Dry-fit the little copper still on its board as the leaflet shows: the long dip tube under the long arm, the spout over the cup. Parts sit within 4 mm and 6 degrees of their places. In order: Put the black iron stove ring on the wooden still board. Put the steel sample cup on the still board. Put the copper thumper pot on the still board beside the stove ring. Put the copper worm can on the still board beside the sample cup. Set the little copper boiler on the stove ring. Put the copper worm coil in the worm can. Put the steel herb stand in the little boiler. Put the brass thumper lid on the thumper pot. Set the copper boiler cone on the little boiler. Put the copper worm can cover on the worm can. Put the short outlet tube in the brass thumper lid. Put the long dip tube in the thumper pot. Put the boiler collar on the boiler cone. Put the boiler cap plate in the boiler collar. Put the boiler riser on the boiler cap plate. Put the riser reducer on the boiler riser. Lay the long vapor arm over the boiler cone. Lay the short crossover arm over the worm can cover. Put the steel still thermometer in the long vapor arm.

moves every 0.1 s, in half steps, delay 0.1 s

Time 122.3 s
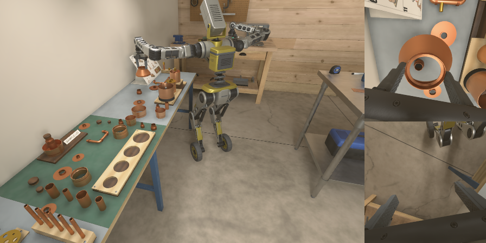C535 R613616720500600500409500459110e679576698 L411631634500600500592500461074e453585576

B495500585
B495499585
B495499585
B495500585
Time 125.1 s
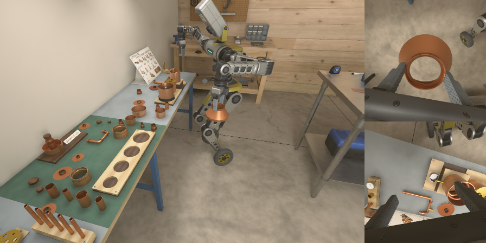C535 R497616681500600500526500403110e529577743 L549631469500600500553500585074e615586500

B500500508
R501500502
hold
hold
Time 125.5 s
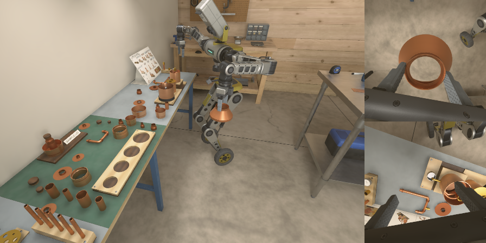C535 R496616679500600500528500404110e527577742 L552631468500600500552500586074e616586500

hold
L482498525
L460498550
L447498568
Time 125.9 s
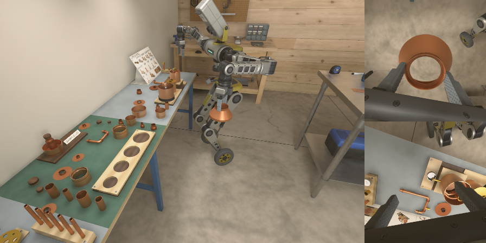C535 R496616679500600500528500404110e527577742 L550631472500600500552500586074e615586500

L440498579
L437498584
L438496586
L439496584
